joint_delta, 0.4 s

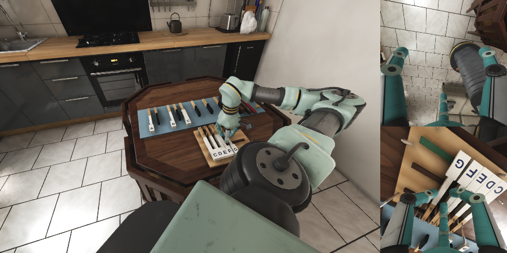R joints 99 114 -104 126 -136 111 105, 191 -549 802, -5 -7 -100, 62 78 -8, 28, tips 0 -22 147, 19 11 147, -19 12 147. L joints 122 24 -100 78 -106 124 -80, 523 136 1081, 0 0 -100, 0 -100 0, 142, tips 0 82 147, 71 -41 147, -71 -41 147. Torso joints 255. Base. Head -56 43. Camera 70 -71 1296, 41 -61 -68, -83 -56 0

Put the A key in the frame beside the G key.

R491407571467523563520499t500500500i500500500m501499499 L500499500499500500499500 B500500500
